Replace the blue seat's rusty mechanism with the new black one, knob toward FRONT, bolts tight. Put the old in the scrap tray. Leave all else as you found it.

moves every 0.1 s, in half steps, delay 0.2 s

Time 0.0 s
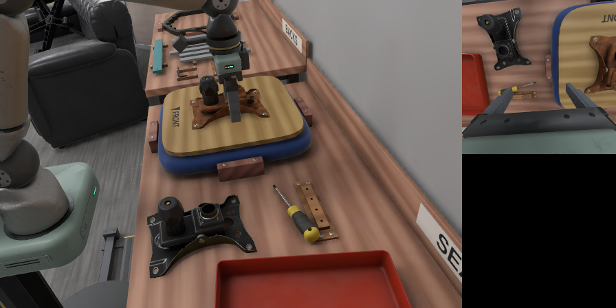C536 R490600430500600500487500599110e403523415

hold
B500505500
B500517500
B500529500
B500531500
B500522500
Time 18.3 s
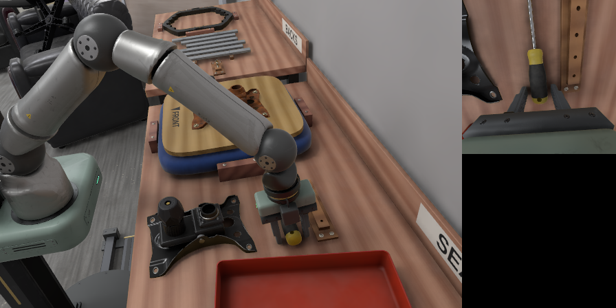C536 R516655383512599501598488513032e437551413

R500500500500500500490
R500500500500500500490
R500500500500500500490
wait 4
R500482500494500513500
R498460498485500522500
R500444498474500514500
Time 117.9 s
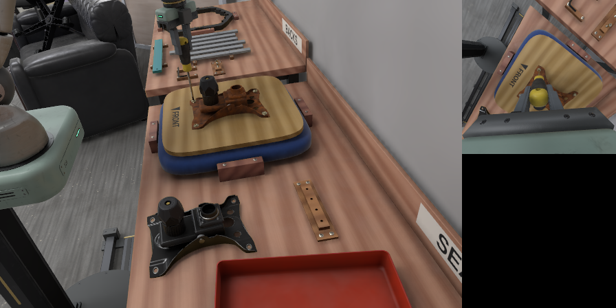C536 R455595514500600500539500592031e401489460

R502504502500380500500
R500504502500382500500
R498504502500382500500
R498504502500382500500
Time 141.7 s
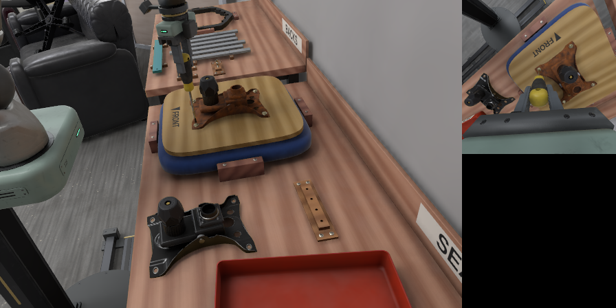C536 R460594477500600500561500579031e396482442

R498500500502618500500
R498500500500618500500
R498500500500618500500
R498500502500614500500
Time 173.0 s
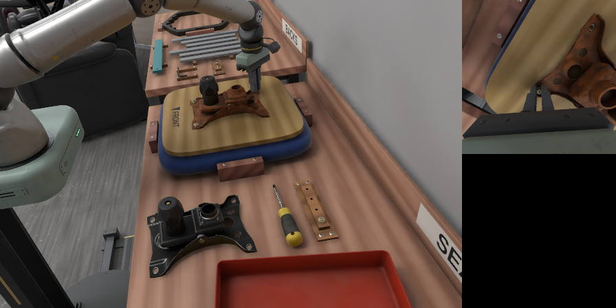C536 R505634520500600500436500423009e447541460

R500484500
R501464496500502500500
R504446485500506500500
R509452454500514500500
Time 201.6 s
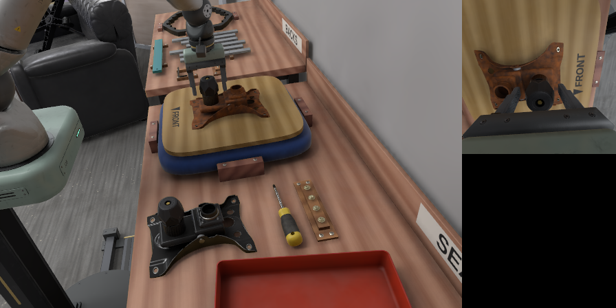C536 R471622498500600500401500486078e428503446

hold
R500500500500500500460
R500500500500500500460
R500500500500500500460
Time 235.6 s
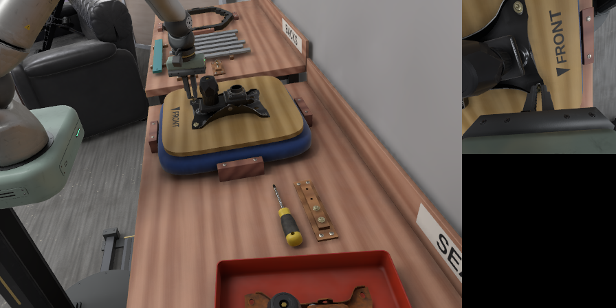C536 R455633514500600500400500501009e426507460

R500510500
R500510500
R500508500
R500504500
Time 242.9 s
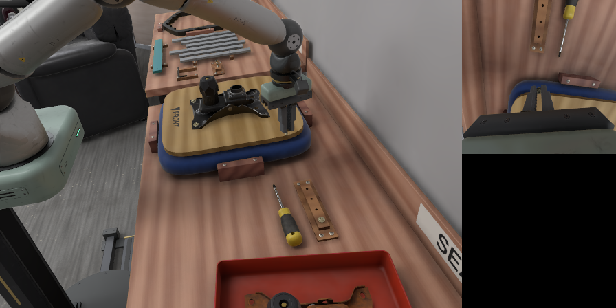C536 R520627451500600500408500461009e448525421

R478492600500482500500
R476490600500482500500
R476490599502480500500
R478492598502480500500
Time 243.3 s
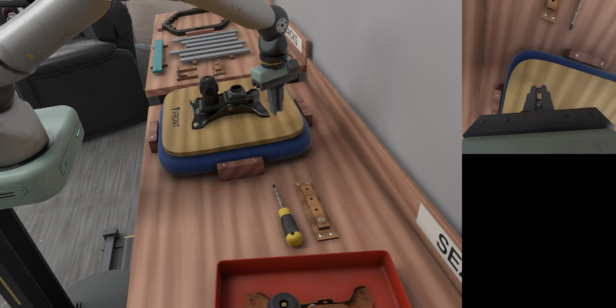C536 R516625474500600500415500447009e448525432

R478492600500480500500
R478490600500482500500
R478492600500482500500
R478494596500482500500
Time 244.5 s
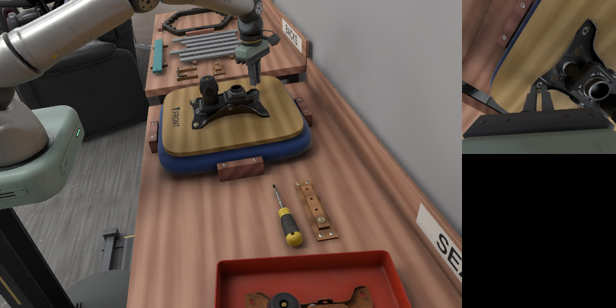C536 R505631521500600500437500423009e447539459

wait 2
R500502500
R500506500
R500508498
R500508498
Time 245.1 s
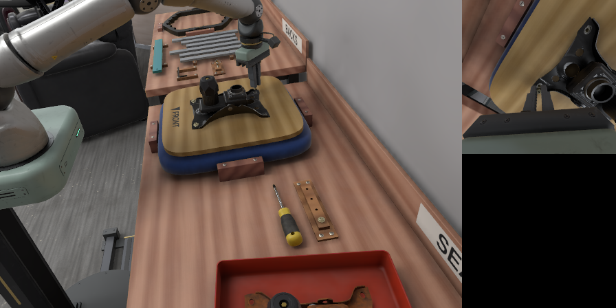C536 R505631521500600500436500423009e447540459

R500510500
R500510500
R500510500
R500510500
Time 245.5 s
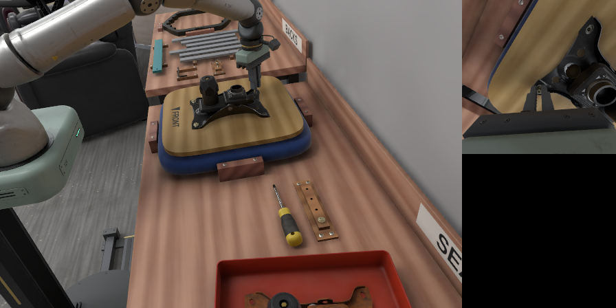C536 R505633520500600500436500423009e447541459

R500508500
R500506500
R500504500
hold
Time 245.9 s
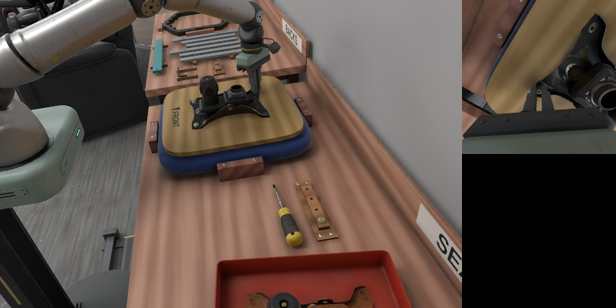C536 R505635520500600500436500423009e448542459

hold
R500502500498500500513
hold
hold
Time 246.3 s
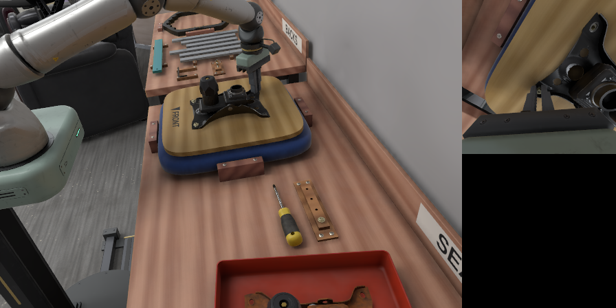C536 R505635520500600500436500423021e448542460

hold
R500486500
R500458498500502500500
R504434485500508500500
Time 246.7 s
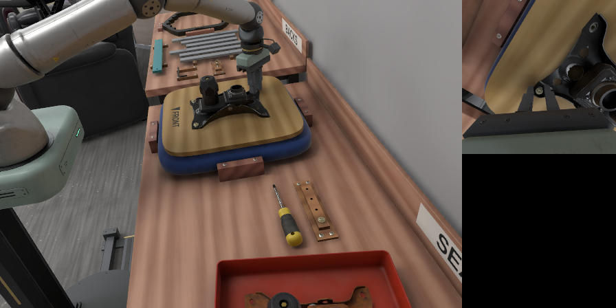C536 R505633520500600500436500423022e447542460

R509428462500516500500
R515446437500520500500
R518478415500520500500e505464437
R522506402500520502500e508476432
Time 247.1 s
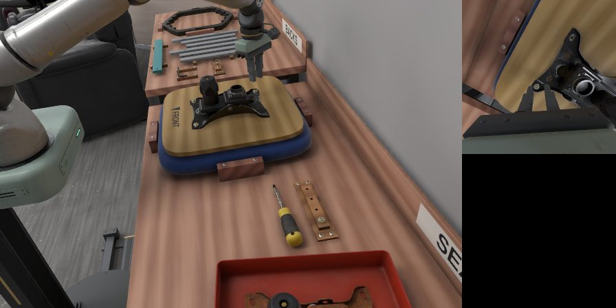C536 R507620510500600500427500431022e446531454

R522516402500520502500e507482440
R522520404500520500500
R522522402500520500500
R524522400500520500500
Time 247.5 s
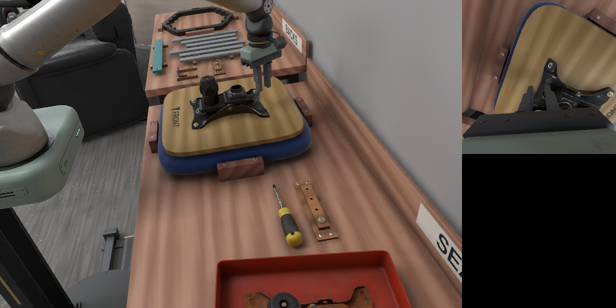C536 R512624488500600500418500443022e447527440

R522520402500520500500
R522518402500520500500
R522520402500520500500
R522520402500518500500
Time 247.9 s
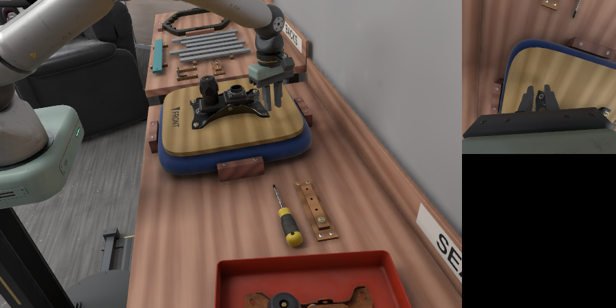C536 R516628469500600500411500455022e448526428

R522520402500518500500
R522520402500520500500
R522522402500520500500
R522522402498520500500
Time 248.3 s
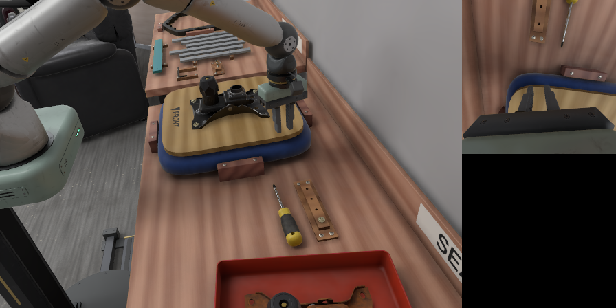C536 R521632447500600500405500469022e449528418

R522520402498520500500
R522520404500520500500
R522520402500520500500
R522520402500520500500
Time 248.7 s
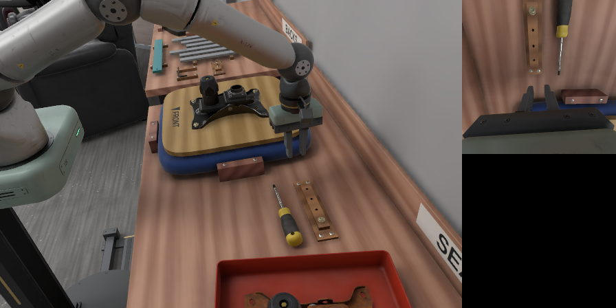C536 R526637426500600500401500484022e450532408

R522520402500520498500
R521520406500518498500
R519518412500518500500
R516526431500514500500
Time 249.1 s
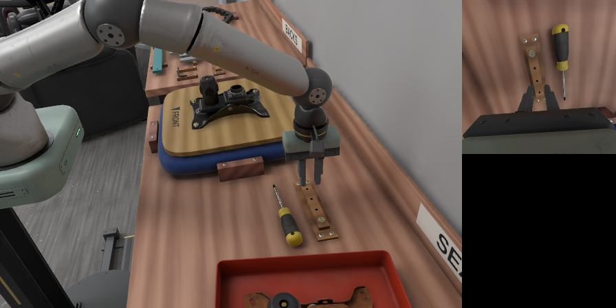C536 R531642402500600500400500500022e451540400

R509538454498508500500
R505542477
R503534493
R502522500
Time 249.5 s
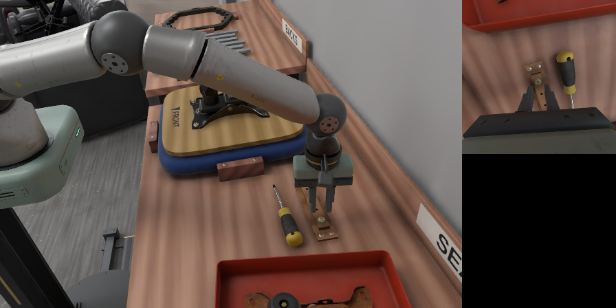C536 R533649393499600500400499506022e453549396

R500510500
hold
hold
hold
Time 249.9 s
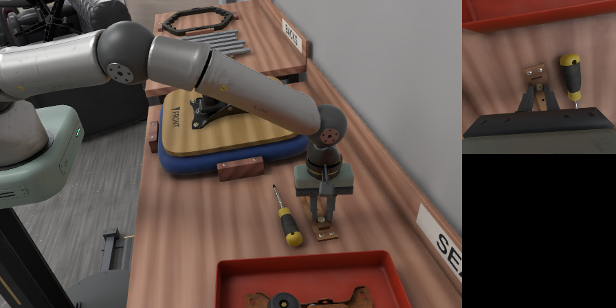C536 R533652393500600500400500506022e453551396

hold
R500500500500500500478
hold
hold
hold
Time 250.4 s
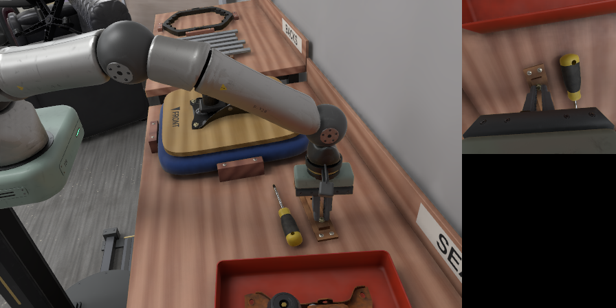C536 R533652393500600500400500506009e453551396

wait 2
R500490500
R500476502
R499454504502504500500
R496442513502508500500
R490442542500510500500
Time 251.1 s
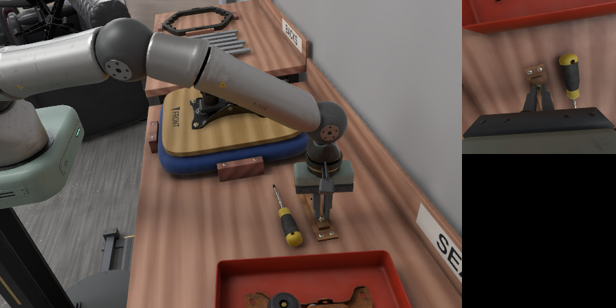C536 R533648393500600500400500506009e452547396

R483452575500514500500e488442528
R477466592500516500500e489446536
R473476595500516500500e494454543
R474480601500516502500
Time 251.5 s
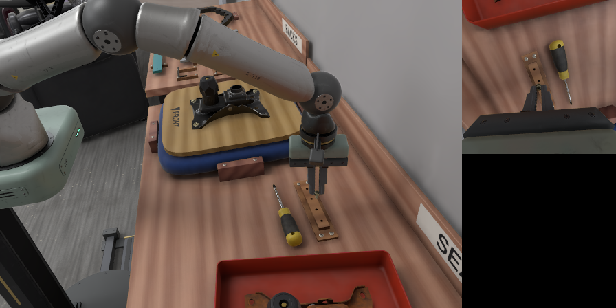C536 R530636405500600500401500515009e450535402

R474480601500516502500
R474482599500516500500
R474482601500516500500
R474480601500516500500
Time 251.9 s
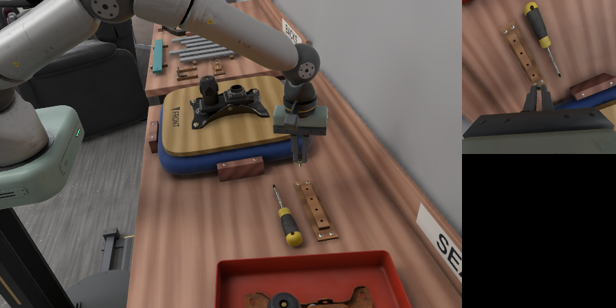C536 R525632426500600500404500527009e448526413

R476480599500516500500
R474482599500516500500
R474482601502516502500
R474480601502516500500
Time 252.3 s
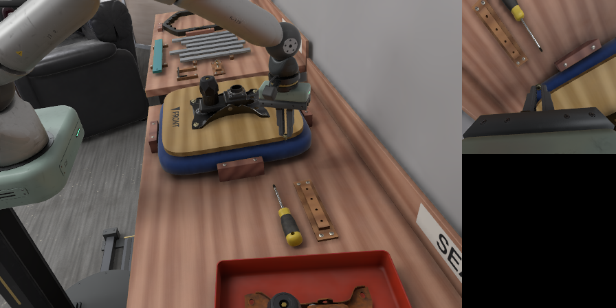C536 R518627451500600500409500541009e446521426

R476480599500516500500
R476484597500516500500
R477490590500514500500
R480510570500512500500
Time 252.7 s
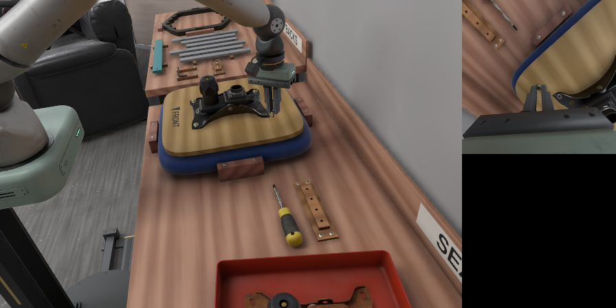C536 R514624471500600500414500550009e443519438

R487530550500510500500
R494540527
R497536508
R500520500
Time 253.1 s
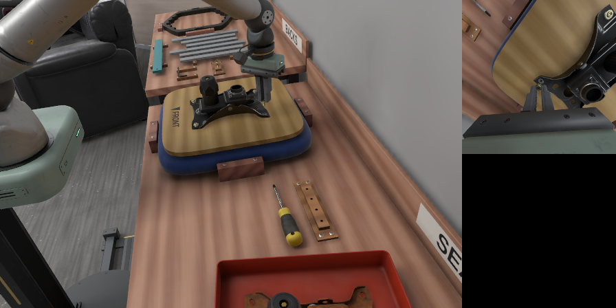C536 R510628485500600500418500558009e443522446

hold
hold
hold
hold
R500502500
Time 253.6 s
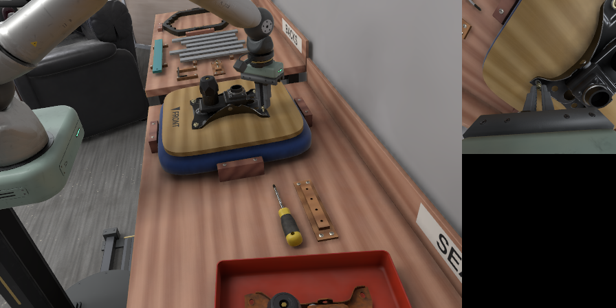C536 R510631485500600500418500558009e444523446

R502506498
R502510498
R500510500
R500508500
R500508500
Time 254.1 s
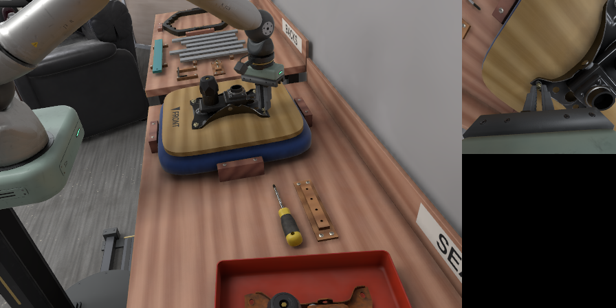C536 R510632485500600500418500558009e445524446

R500510500
R500510500
R500508500
R500506500
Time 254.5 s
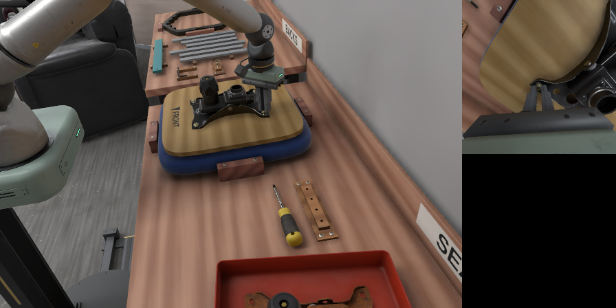C536 R510634485500600500418500558009e445526446

R500506500
hold
hold
R500502500500500500513
hold
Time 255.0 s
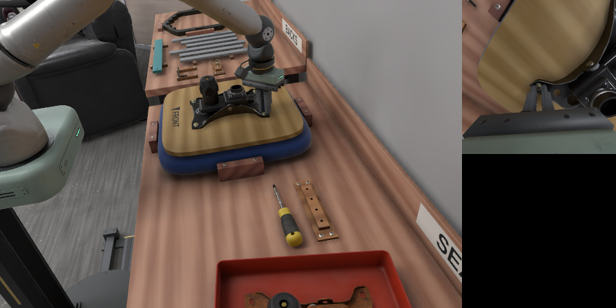C536 R510635485500600500418500558009e445526447

hold
hold
R500484500500504500500
R500456500500512500500
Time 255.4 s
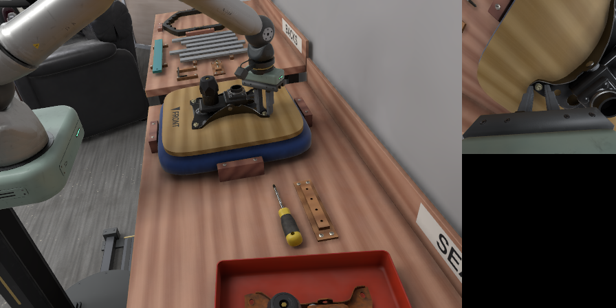C536 R510635485500600500418500558022e445526447

R506436487500526498500
R517430463502546498500
R527448437502558498500
R535482418502560498500
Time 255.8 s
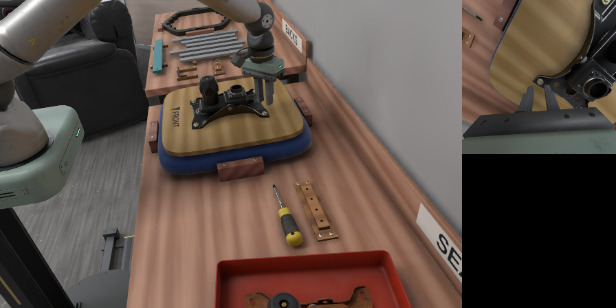C536 R513622479502600500436501577022e442519445

R539510409502560498528
R541520405502562498500
R537522408502562498500
R535524406504562497500
